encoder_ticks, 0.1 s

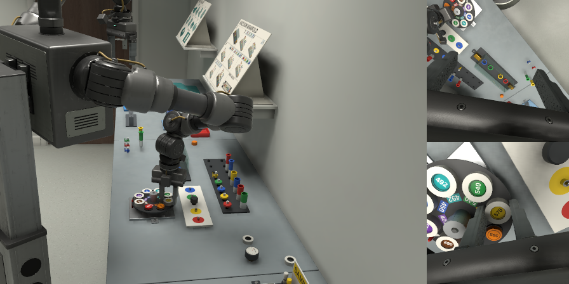R joints 75 25 -117 122 -68 -30 -29, 339 -185 47, 1 0 -100, 55 -83 0, 34. L joints 138 12 -85 125 -69 46 -146, 313 52 504, 0 0 -100, 0 100 0, 110. Torso joints 885. Base. Camera -480 -1148 808, 67 63 -39, 70 -71 7
2899,2334,717,3442,1275,1708,1723,34,3617,2184,1076,3469,1259,2566,384,110,885,0,0,2048

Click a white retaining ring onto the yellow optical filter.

2901,2336,717,3446,1273,1709,1725,49,3617,2183,1076,3470,1259,2565,386,110,885,0,0,2048
